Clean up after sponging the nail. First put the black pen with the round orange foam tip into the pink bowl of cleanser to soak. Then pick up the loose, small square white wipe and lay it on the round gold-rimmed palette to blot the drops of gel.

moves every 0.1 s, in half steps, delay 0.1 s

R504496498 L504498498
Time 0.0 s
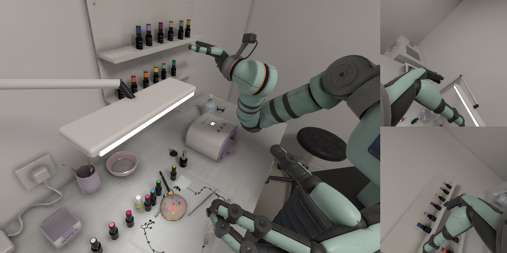C536 R509535392404485524522515596081t513490603i518589604m503590605e571595396 L520537280431492572573488568081t513510603i518411604m503411605e591598230

Rm500499500
Ri498500500m500484499 L502496499
Ri496500500m500463488 L502496499
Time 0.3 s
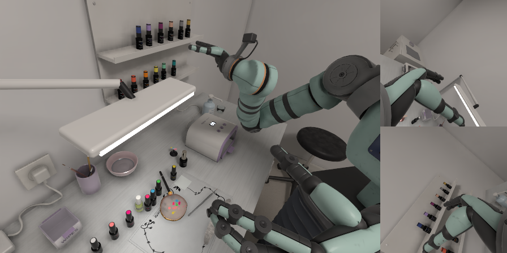C536 R509535392404485524522515596081t513490603i518589604m503589605e570595396 L520537280431492572573488568081t513510603i518411604m503411605e591598230

Ri496500500m501453468
Ri497500500m502465463
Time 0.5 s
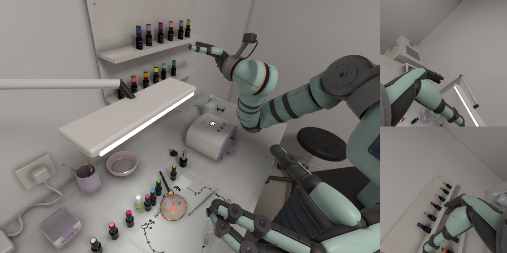C536 R509535392404485524522515596073t513490603i515589604m503561599e570595396 L520536280431492572573488568081t513510603i518411604m503411605e591598230

hold
hold
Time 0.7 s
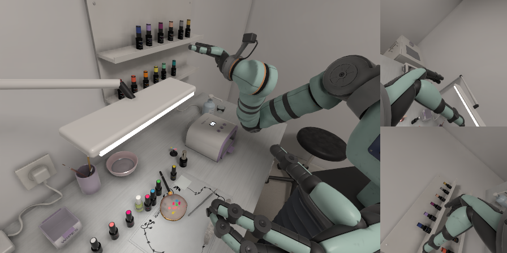C536 R509535392404485524522515596062t513490603i513589604m505538572e570595396 L520536280431492572573488568081t513510603i518411604m503411605e591598230

Rm500499494
Rm500500496
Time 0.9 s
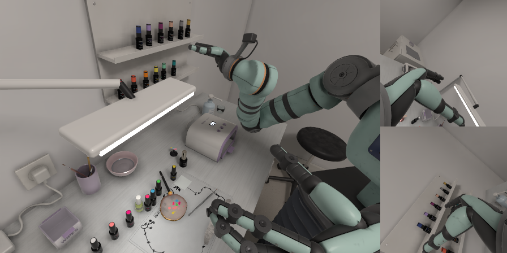C536 R509535392404485524522515596061t513490603i513589604m505536566e570595396 L520536280431492572573488568081t513510603i518411604m503411605e591598230

R497504499506498500500t500502501i500499501m500500497
R491516495516494498500t500508502i500492502m500500498
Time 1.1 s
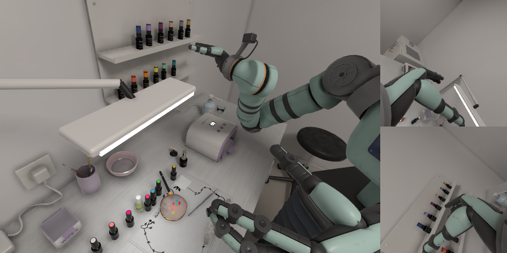C536 R509535392404485524522515596061t513489603i513589604m505536564e570595396 L520536280431492572573488568081t513510603i518411604m503411605e591598230

R487532495528486495500t500502501i500498501m500500499
R482550494540478492500t500503501i500498501
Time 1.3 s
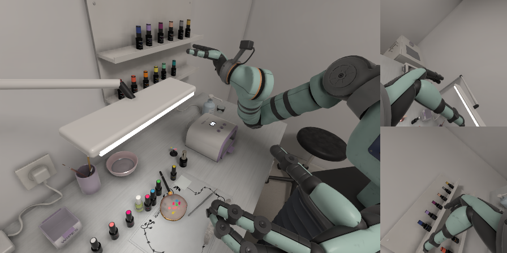C536 R507538391403484520519506598054t513493604i513583606m505536562e573594401 L520537280431492572573488568081t513510603i518411604m503411605e591598230

R481556497543472493500t500510502i500492501m500500499
R485554500541466494500t500502500i500499500m500500501
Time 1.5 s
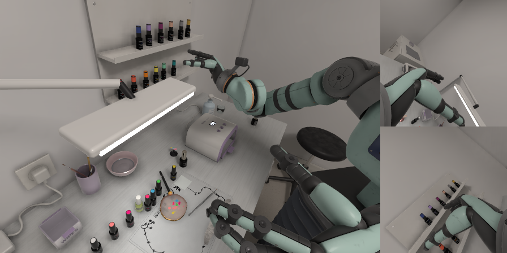C536 R504544390402485509511490599053t513494605i513583606m505536562e580589413 L520536280432492572573488567081t513510603i518411604m503411605e591598230

R487550499537462491500t500502499i500499497
R485546500535460490500t500500496i500501495m500500501
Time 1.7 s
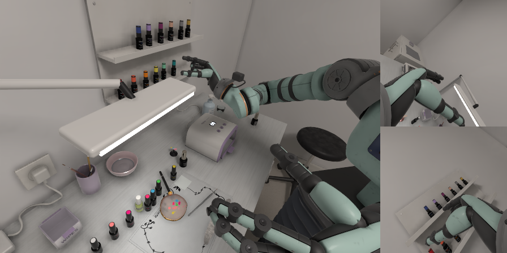C536 R502550390401486494497475597047t513499605i513579606m505536562e587580424 L520536281432492572573488567081t513510603i518411604m503411605e591598230

R486540502534458488500t500502496i500497494
R486538502532458484500t500504494i500497494
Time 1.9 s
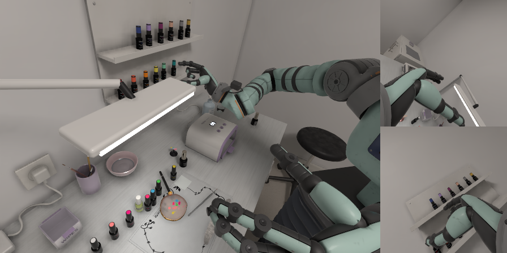C536 R500555389403492478482463591046t513500604i513578603m505536563e592569432 L520536280432492572573488567081t513510603i518411604m503411605e591598230

R486534504532460484500t500504494i500496494
R485532506534460483500t499505493i499496494
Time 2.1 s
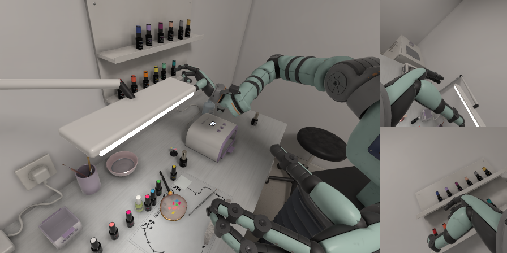C536 R499560389407501462466454582042t513502600i513575599m505536563e595557437 L520536280432492572573488567081t513510603i518411604m503411605e591598230

R485528506534460483500t499505493i499496494
R487522505534462483500t500505494i500496495
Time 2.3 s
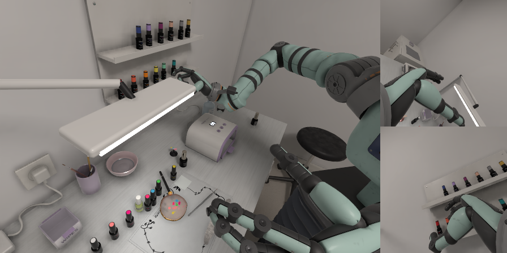C536 R497564390415512450452446569037t513505596i513572595m505536563e595546439 L520536281431492572573488568081t513510603i518411604m503411605e591598230

R491520504534462483500t500504496i500495497
R494522500535462485500t501505498i501495499
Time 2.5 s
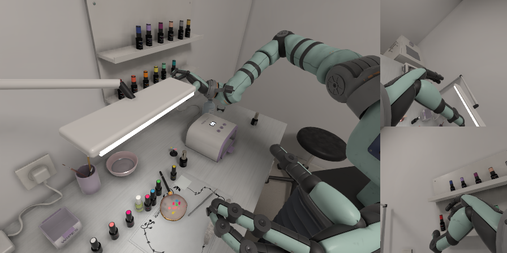C536 R496568390424524440439441554032t513508592i513570592m505536563e594536439 L520536281431492572573488568081t513510603i518411604m503411605e591598230

R497526497534462483500t501504499i501495500
R500528496534464482500t501505499i501495500
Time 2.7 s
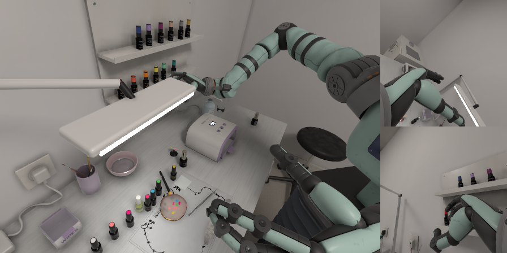C536 R495571390435536434429439536028t513511591i513566591m505536563e592530438 L520536280431492572573488568081t513510603i518411604m503411605e591598230

R503534492535466481500t500505500i500495500
R504540488539470479500t500504500i500495500
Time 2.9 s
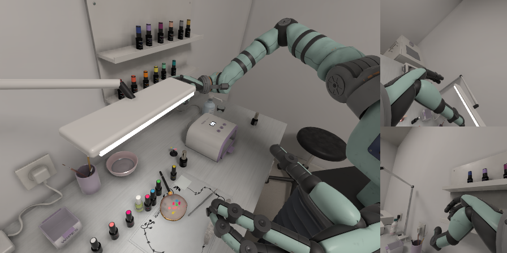C536 R495575389447549431422441518024t514514590i514563591m505536563e591526437 L520536280431492572573488568081t513510603i518411604m503411605e591598230

R502542484542476480500t501508500i501495500
R499542477546480485500t501507500i501495500
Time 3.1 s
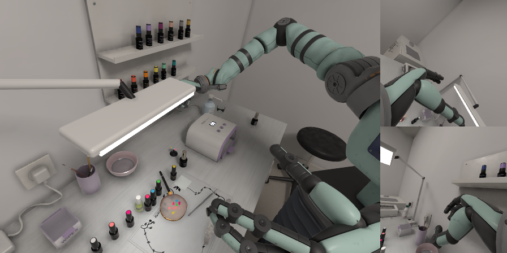C536 R496581388458563435416446501020t513516591i514560591m505536563e590526437 L520536281431492572573488568081t513510603i518411604m503411605e591598230

R499540468550484490500t500500499i501496499m500500499
R502540462552486495500t500505498i501491497m500500497
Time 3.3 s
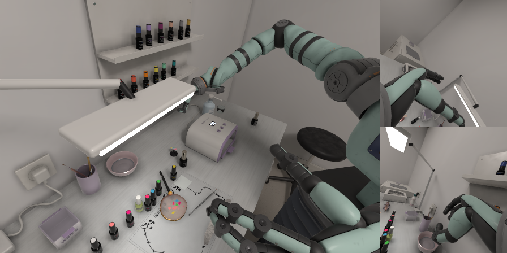C536 R495587386466576445414451485013t514521591i515557591m505536563e588528437 L520536281431492572573488568081t513510603i518411604m503411605e591598230

R509548459553484497500t500501500i500499500m500500499
R517560454552484495500t500502501m500500501
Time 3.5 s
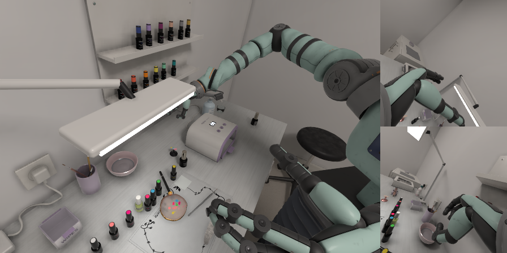C536 R496593382469586459415456471010t514522590i515553590m505536561e587531437 L520536280431492572573488568081t513510603i518411604m503411605e591598230

R521572448549488497500t500502500i500498500m500500501
R521580448548496500500t501500500i499502501m500500501
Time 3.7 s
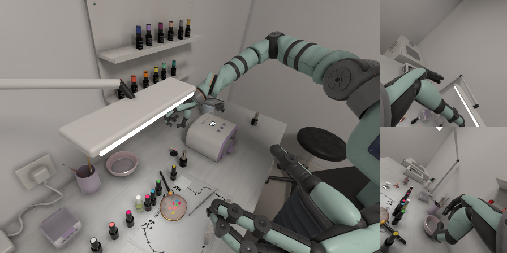C536 R497600377473593474416464459010t514523590i515555591m505536562e585538437 L520536280431492572573488568081t513510603i518411604m503411605e591598230

R515568457538506503500
R507544469527512508500
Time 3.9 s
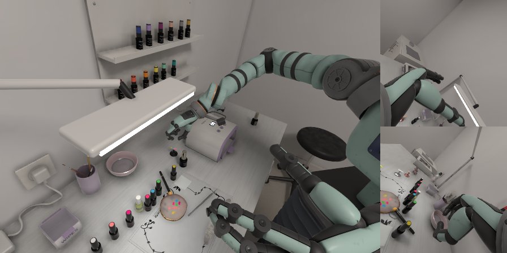C536 R499610372472596490417471453009t514524590i515554591m505536562e584551435 L520536281431492572573488568081t513510603i518411604m503411605e591598230

R505522481516512506500t500499500i500501500
R502506490
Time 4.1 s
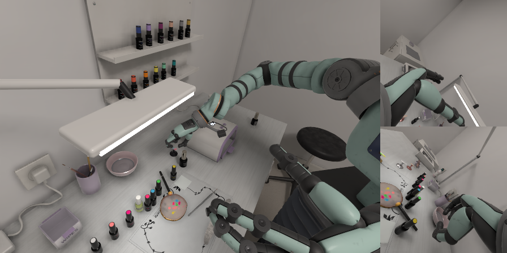C536 R499614370469595499415472455011t515523590i514556592m505536562e585563432 L520536280431492572573488568081t513510603i518411604m503411605e591598230

R503500497503502501500
hold
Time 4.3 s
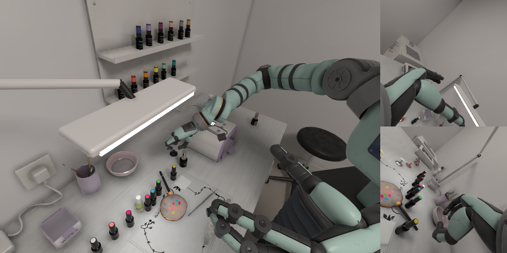C536 R499615369469595501415472456011t515523590i514556592m505536562e585566431 L520536280431492572573488568081t513510603i518411604m503411605e591598230

hold
hold
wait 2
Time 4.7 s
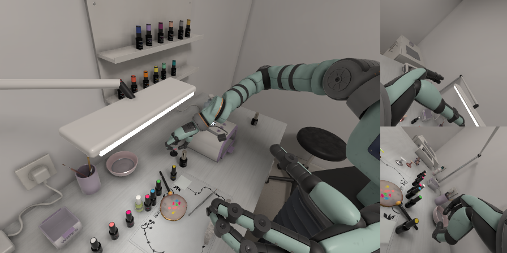C536 R500615369468595501415472456011t515523590i514556592m505536562e585567431 L520536280431492572573488568081t513510603i518411604m503411605e591598230

R503494497
hold
R504494498
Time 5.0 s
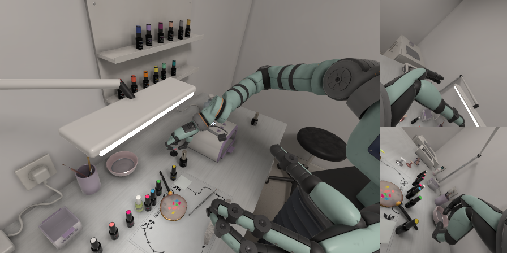C536 R500614369468595501415472456011t515523590i514556592m505536562e585567431 L520536280431492572573488568081t513510603i518411604m503411605e591598230

hold
hold
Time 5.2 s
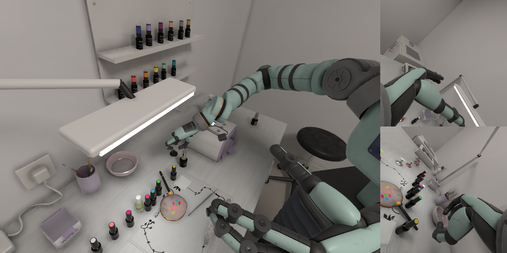C536 R500614369468595501415472456011t515523590i514556592m505536562e585566431 L520536280431492572573488568081t513510603i518411604m503411605e591598230

R495510498500500496500
R485526495499500487500
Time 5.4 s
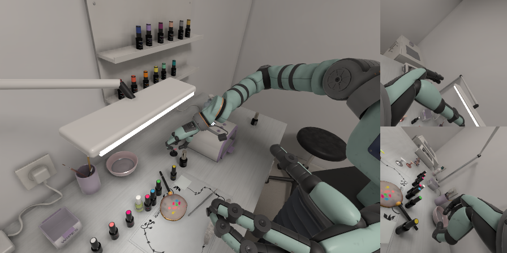C536 R500614369468595501415472456011t515523590i514556592m505536562e585566431 L520536280431492572573488568081t513510603i518411604m503411605e591598230

R474542494500502478500
R466554492500502474500
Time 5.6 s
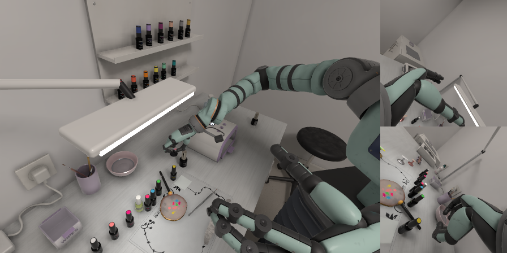C536 R497619369475597501413478456011t515523590i514556592m505536562e582567430 L520536280431492572573488568081t513510603i518411604m503411605e591598230

R465560493499500472500
R466560492499500472500
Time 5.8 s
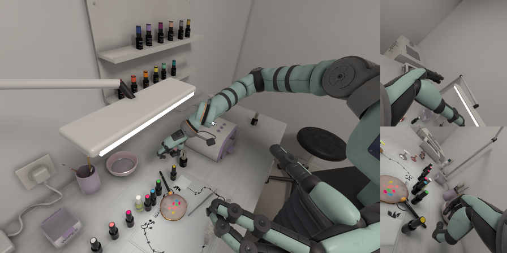C536 R494626368485599501411487457011t515523590i514556592m505536562e576568426 L520537280431492572573488568081t513510603i518411604m503411605e591598230

R474556494499502477500
R482552494500502485500
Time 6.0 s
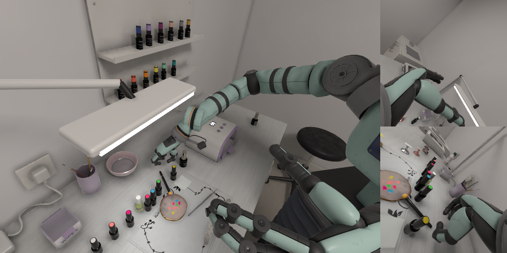C536 R491631368493600501410494457011t515523590i514556592m505536562e570569422 L520537280431492572573488568081t513510603i518411604m503411605e591598230

R492548497501500493500
R500544500501500497500
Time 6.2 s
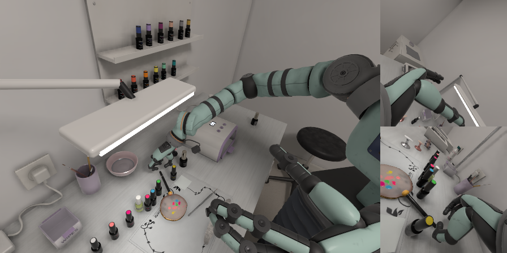C536 R488639367501600501410501457011t515523590i514556592m505536562e567572418 L520537280431492572573488568081t513510603i518411604m503411605e591598230

R502534499
R502524499
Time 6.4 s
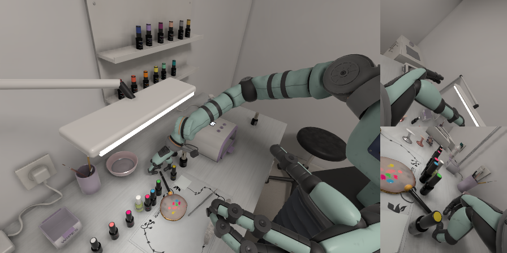C536 R488644367502600501410502457011t515523590i514556592m505536562e566574416 L520536280431492572573488568081t513510603i518411604m503411605e591598230

R502514499
R502508499
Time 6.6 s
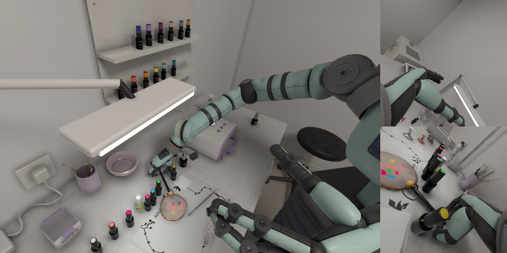C536 R488647367502600501410502457011t515523590i514556592m505536562e566576415 L520536280431492572573488568081t513510603i518411604m503411605e591598230

R502502499
R504500498
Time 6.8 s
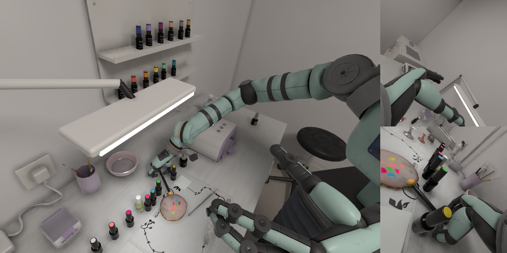C536 R488648367501600501410502457011t515523590i515556591m505536562e566576414 L520536280431492572573488568081t513510603i518411604m503411605e591598230

hold
Rt500502500i500498501
Rt500505500i500496501
hold
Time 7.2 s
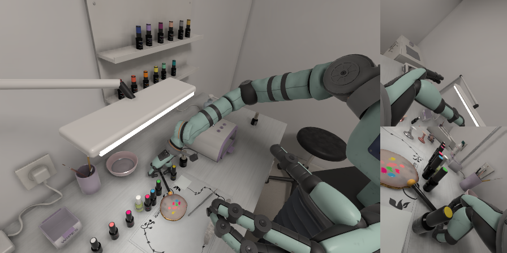C536 R488648367501600501410501457011t515523590i515556591m505536562e566577414 L520536280431492572573488568081t513510603i518411604m503411605e591598230

Ri501496500
Ri501496500
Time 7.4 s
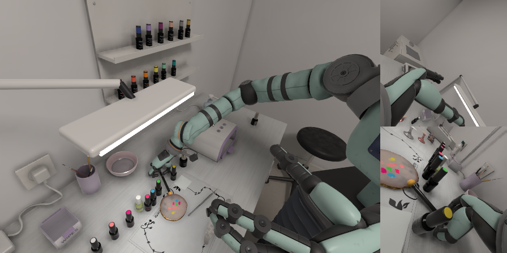C536 R488648367501600501410501457007t515525590i515554591m505536562e566577414 L520536280431492572573488568081t513510603i518411604m503411605e591598230

Rt500501500i501496500
Rt500502500i500496501
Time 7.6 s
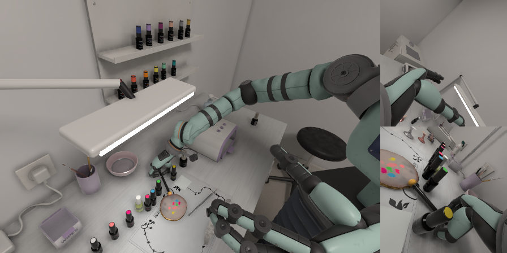C536 R488648367501600501410501457004t515528590i515551591m505536562e566577414 L520536280431492572573488568081t513510603i518411604m503411605e591598230

Rt500503500i500496501
Rt500503500i500496501
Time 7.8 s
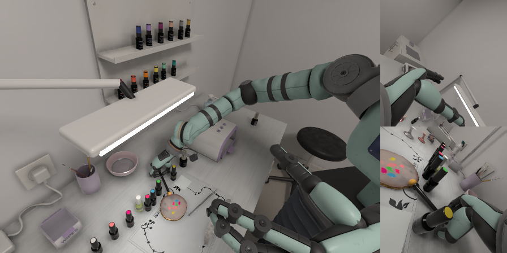C536 R488648367501600501410501457002t515528590i516548591m505536562e566577414 L520536280431492572573488568081t513510603i518411604m503411605e591598230

Rt500500499i500499500
Rt500502498i500498498m500500498
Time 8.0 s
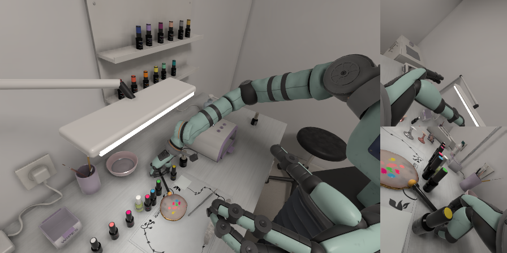C536 R488647367501600501410501457000t515529591i516547592m505536562e566577414 L520536280431492572573488568081t513510603i518411604m503411605e591598230

Rt501505497i501495497m500500497
Rt501506497
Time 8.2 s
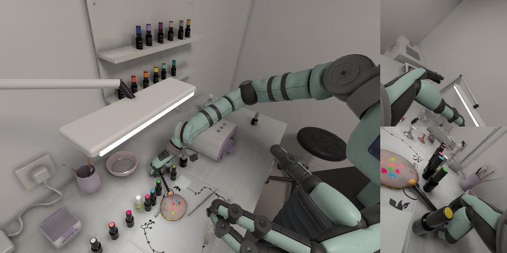C536 R488648367501600501410501457000t515529590i516547591m505536562e566577414 L520536280431492572573488568081t513510603i518411604m503411605e591598230

Rt501506497i501495498m500500497
hold
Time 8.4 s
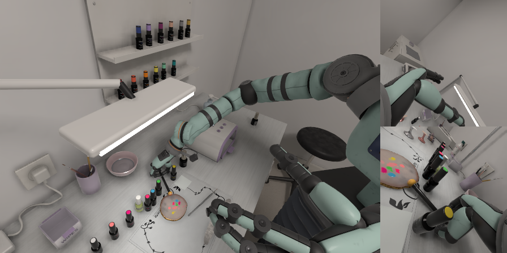C536 R488648367501600501410501457000t515530589i516546590m505536560e566577414 L520536280431492572573488568081t513510603i518411604m503411605e591598230

Ri501495498m500500497
hold
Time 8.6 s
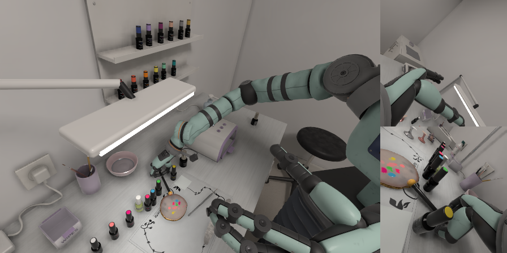C536 R488648367501600501410501457000t515530589i516546590m505536558e566577414 L520536280431492572573488568081t513510603i518411604m503411605e591598230

Rt500506498m500500497
R502496499
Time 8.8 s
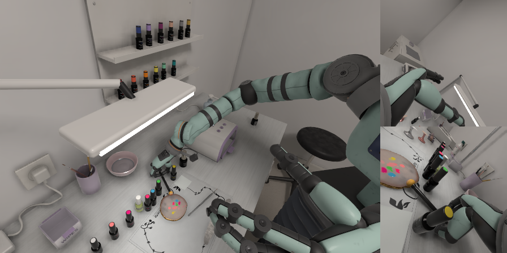C536 R488648367501600501410501457000t515530589i516546590m505536556e566577414 L520536280431492572573488568081t513510603i518411604m503411605e591598230

R502490499
R502480499t501506498m500501498
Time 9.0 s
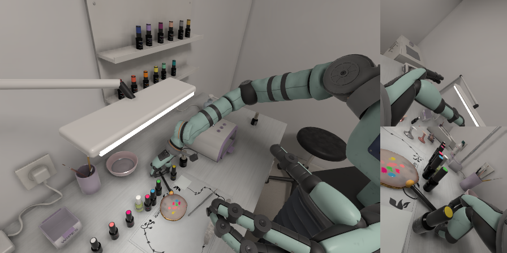C536 R488648367501600501410502457000t515530590i516546591m505536555e566577414 L520536280431492572573488568081t513510603i518411604m503411605e591598230

R502466499
R504452498
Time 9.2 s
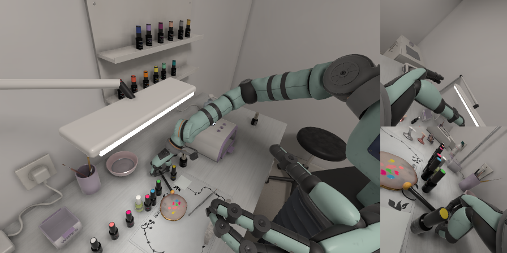C536 R488645367501600501410502457000t514531590i516546591m505537554e566576415 L520536280431492572573488568081t513510603i518411604m503411605e591598230

R502436499i500494497
R501426497
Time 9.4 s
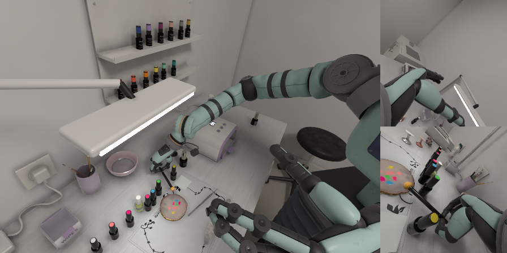C536 R488640367501600501410501457000t515531590i516546591m505537553e566573417 L520536280431492572573488568081t513510603i518411604m503411605e591598230

R499424498
R494432502503502501500
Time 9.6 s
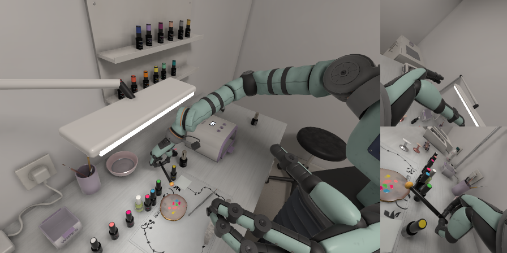C536 R488632367501600501410501457000t515531590i516546591m505537553e566569419 L520536280431492572573488568081t513510603i518411604m503411605e591598230

R485446511507510506500
R478464516512518508500
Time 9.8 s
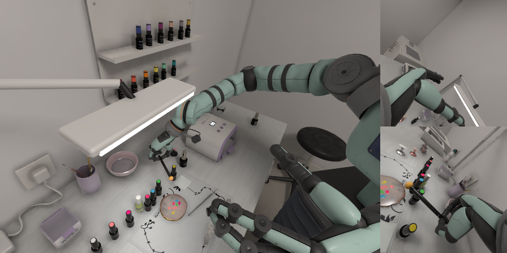C536 R488627367501600502409501458000t515531590i516546591m505537553e565565420 L520536280431492572573488568081t513510603i518411604m503411605e591598230

R476480516517522510500
R472488516521524513500
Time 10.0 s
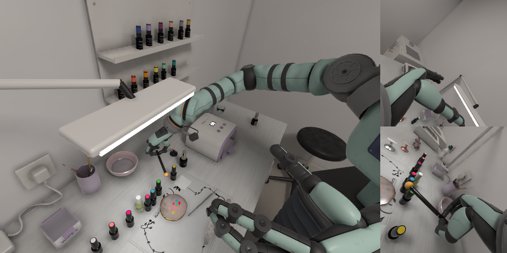C536 R484622370497600508406500466000t515531590i516546591m505537553e565564420 L520536280431492572573488568081t513510603i518411604m503411605e591598230

R467492520521526515500
R466496523521528515500
